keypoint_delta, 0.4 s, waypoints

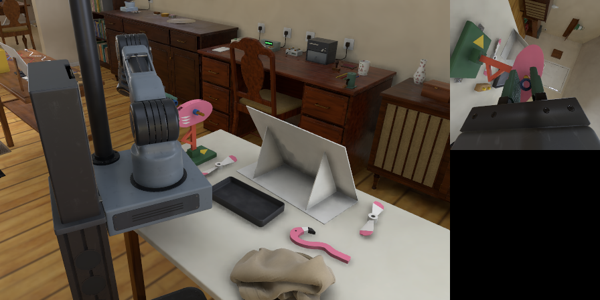R -203 549 1423, 94 35 -5, 34 -87 36, 21. Base. Camera 1556, 0 47 88, 100 -1 0

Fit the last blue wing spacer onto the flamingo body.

R508506505506483509492519494 B500500500
